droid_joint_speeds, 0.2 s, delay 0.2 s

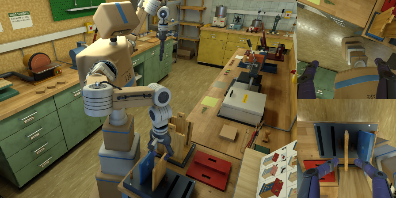R joints 129 71 -130 111 -79 13 -28, 321 -446 172, 3 9 -100, -91 41 1, 34, tips 0 -25 146, 0 25 146. L joints 157 14 -107 105 -72 62 -89, 272 128 427, 0 0 -100, 0 -100 0, 126, tips 0 75 146, 0 -74 147. Torso joints 613. Base. Camera 353 -1064 813, -12 85 -51, 99 14 1

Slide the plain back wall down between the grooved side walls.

[0.00, 0.00, 0.00, -0.01, 0.00, 0.00, -0.01, 0.73, 0.000, 0.000, 0.000, 0.000, 0.000, 0.000, 0.00, 0.00, 0.00, 0.00, 0.00, 0.00, 0.00, 0.00, 0.000, 0.000, 0.000, 0.000, 0.000, 0.000, 0.000, 0.000, 0.000, 0.00]
